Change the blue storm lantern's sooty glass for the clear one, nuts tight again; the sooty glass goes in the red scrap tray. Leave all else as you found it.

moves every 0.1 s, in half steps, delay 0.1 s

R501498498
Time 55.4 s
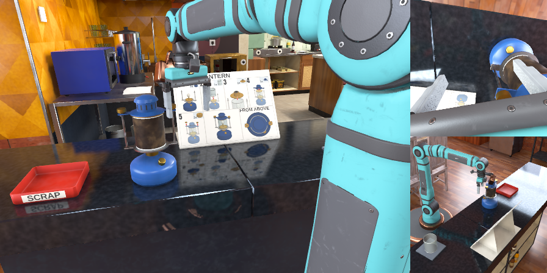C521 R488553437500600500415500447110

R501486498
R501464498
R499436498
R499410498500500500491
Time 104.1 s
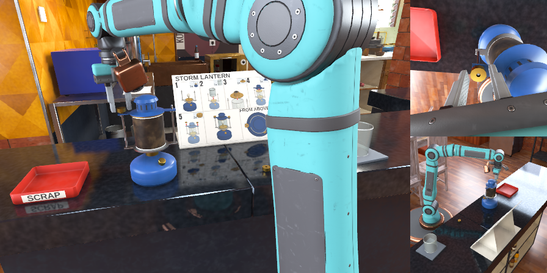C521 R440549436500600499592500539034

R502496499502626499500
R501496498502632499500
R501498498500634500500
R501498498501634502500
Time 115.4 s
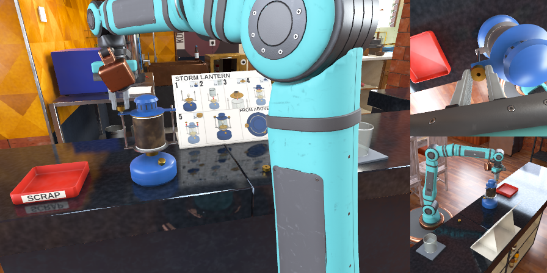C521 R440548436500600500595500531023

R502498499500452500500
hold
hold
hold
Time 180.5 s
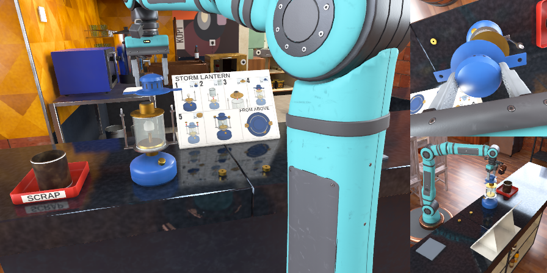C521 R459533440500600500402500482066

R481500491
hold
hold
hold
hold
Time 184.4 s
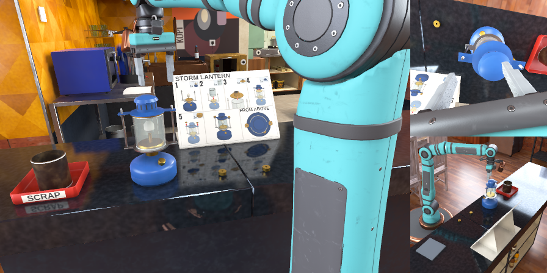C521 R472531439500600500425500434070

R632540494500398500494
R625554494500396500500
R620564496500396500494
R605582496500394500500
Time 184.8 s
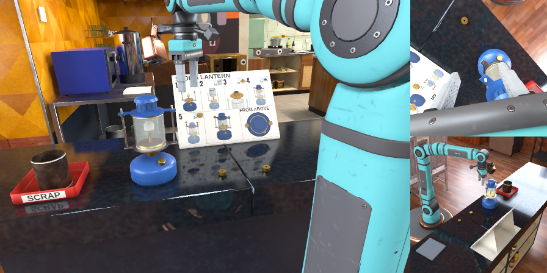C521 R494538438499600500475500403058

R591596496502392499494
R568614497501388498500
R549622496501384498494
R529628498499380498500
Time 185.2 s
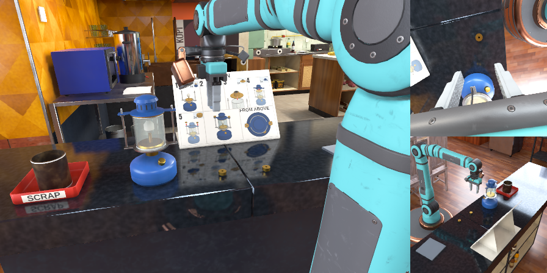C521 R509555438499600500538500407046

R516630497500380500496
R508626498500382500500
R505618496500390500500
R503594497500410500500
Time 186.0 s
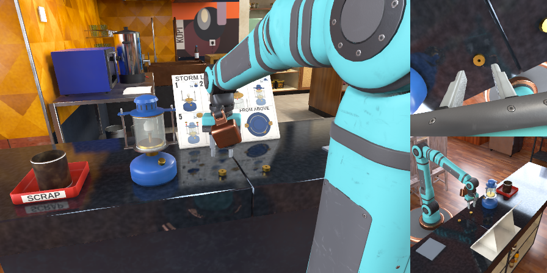C521 R512589438500600500599500489042

hold
hold
hold
hold
R501516498
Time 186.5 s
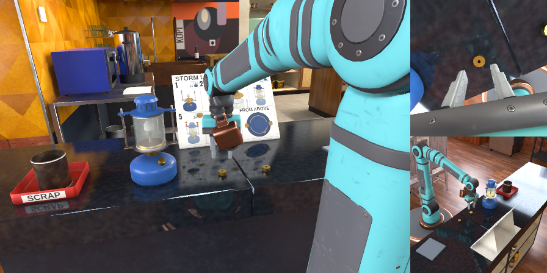C521 R512589438500600500600500490039

R501536498
R502556499
R502562499
R502556499
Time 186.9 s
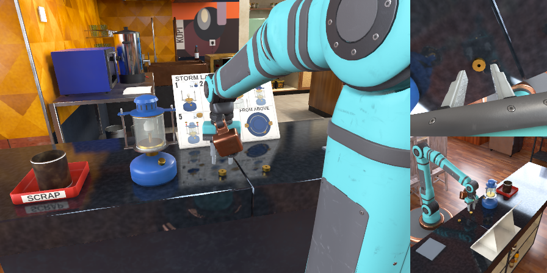C521 R512599438500600500600500490039

R501542498
R501524498
hold
hold
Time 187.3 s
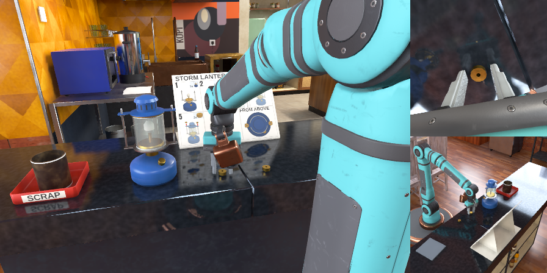C521 R512603438500600500600500490039

R501498498500500500460
hold
hold
hold
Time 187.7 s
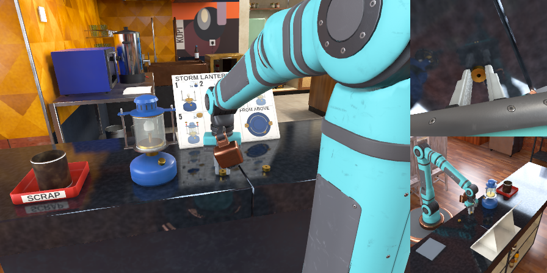C521 R512603438500600500600500490023

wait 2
R499478498
R498454499500498500500
R493418498500496500500
R485394498500494500500
R474376497500490500500
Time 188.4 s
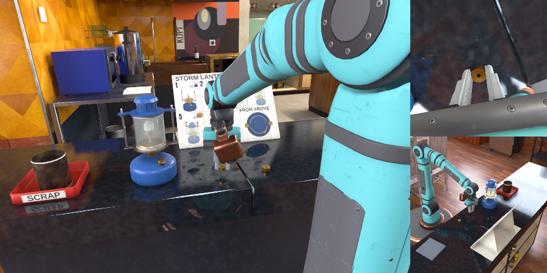C521 R512595438500600500600500492023

R465370496500488500500
R455370497500486500500
R448372495500484500500
R442374494500482500500
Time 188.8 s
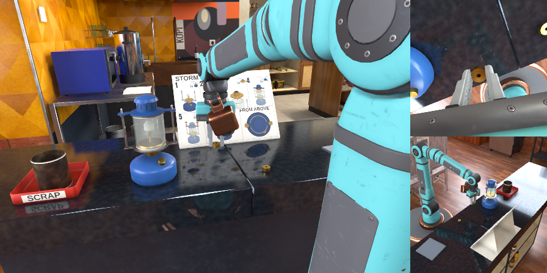C521 R506574438500600500600500498023

R436376494500482500500
R432380495501480502500
R425386495501480502500
R417390495501478502500
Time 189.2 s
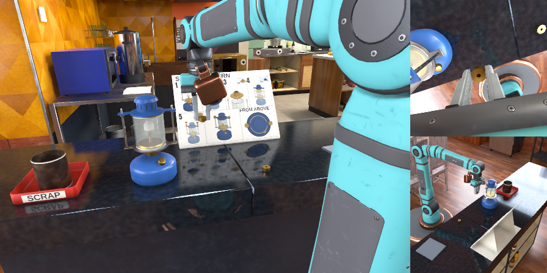C521 R495553437500600500600500509023

R410396493498478501500
R402404494498476501500
R396412493500476500500
R387426492500474500500
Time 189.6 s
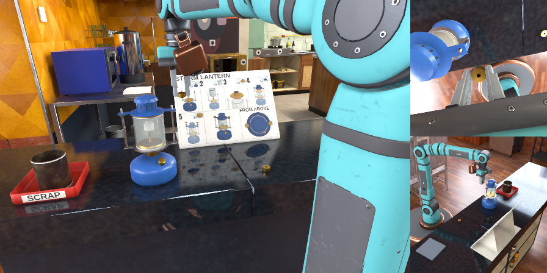C521 R478534436501600500597500524023

R379440492501474502500
R372466492501472502500
R370490491501474502500
R380524490500476500500
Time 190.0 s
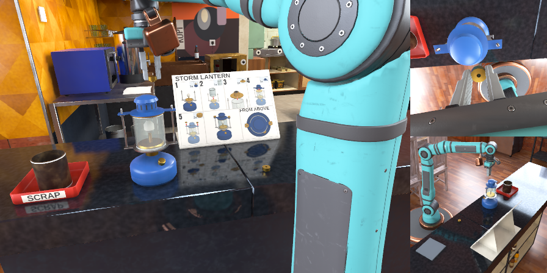C521 R459527435500600500593499537023

R395548491498480501500
R429558494499484502500
R460552497
R485532498501496502500
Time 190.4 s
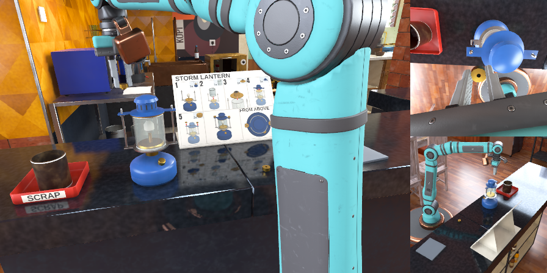C521 R442534434500600500588500548023

hold
hold
hold
hold
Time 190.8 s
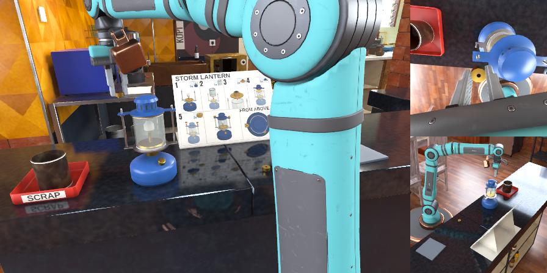C521 R441537434500600500588500548023

R498514507
R493530512
R494542514
R497540509
R501532502
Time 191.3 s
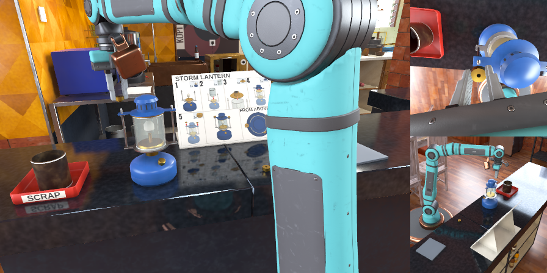C521 R440543436500600500588500548023

R502526499
R502522499
R502520499
hold
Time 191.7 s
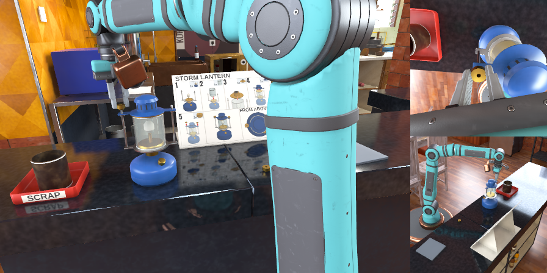C521 R440548437500600500588500548023

hold
hold
hold
R502500499500542500500
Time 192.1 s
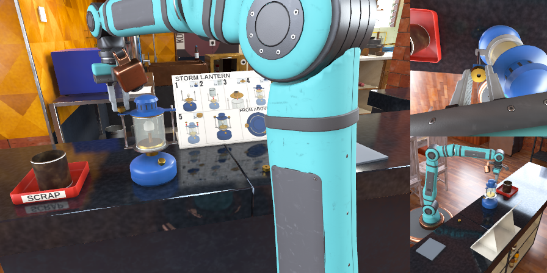C521 R440549437500600500588500548023

R502500499500586500500
R502500499500622500500
R504500499500632500500
R504500499500634500500
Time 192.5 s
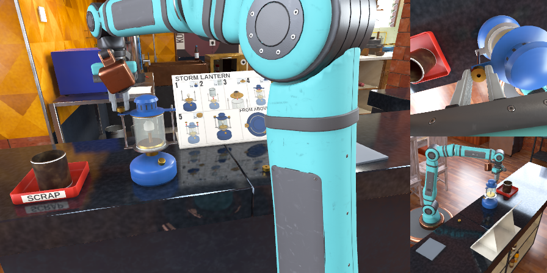C521 R440549437500600500600500493023

R502500499500634500500
R501500498500634500500
R501500498500636500500
R501500498500634500500
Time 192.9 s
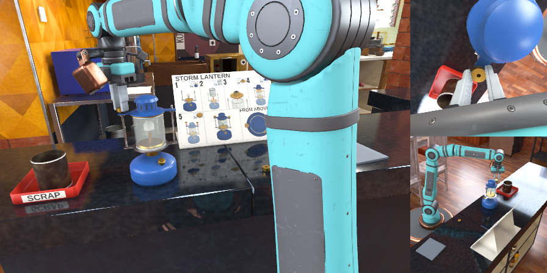C521 R440549437500600500566500425023

R501500498500634500500
R501500498500634500500
R501500498500634500500
R501500498500634500500
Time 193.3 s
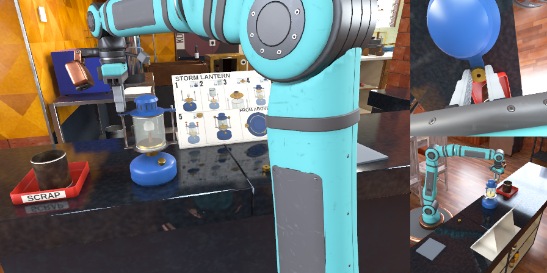C521 R440549436500600500493500400023

R501500498500634500500
R501500498500636500500
R501500498500636500500
R501500498500634500500
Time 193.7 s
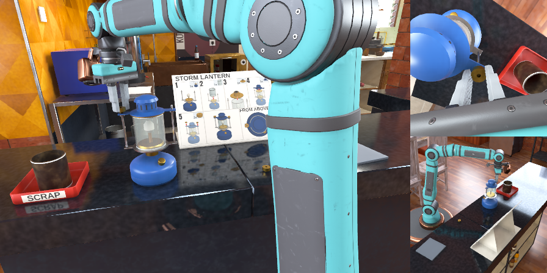C521 R440549436500600500424500435023

R501498498500634500500
R500498500500634500500
R500498500500634500500
R500498500500634500500
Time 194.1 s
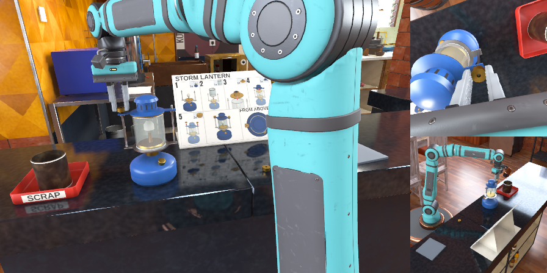C521 R440549436500600500400500507023

R502498499500634500500
R502498499500634500500
R502498499500634500500
R502498499500634500500
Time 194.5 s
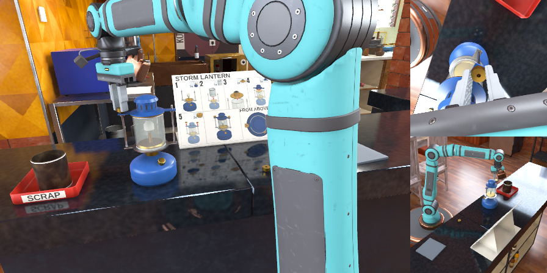C521 R440549436500600500434500575023

R502498499500634500500
R502498499500634500500
R502498499500634500500
R502498499500634500500
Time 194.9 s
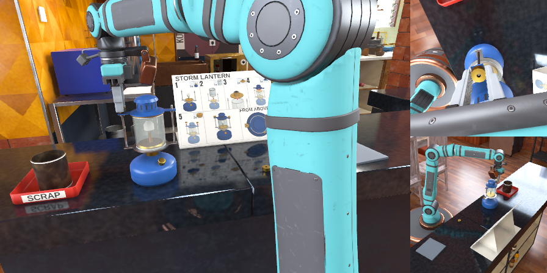C521 R440549436500600500507500600023

R502498499500626500500
R502498499500590500500
hold
hold
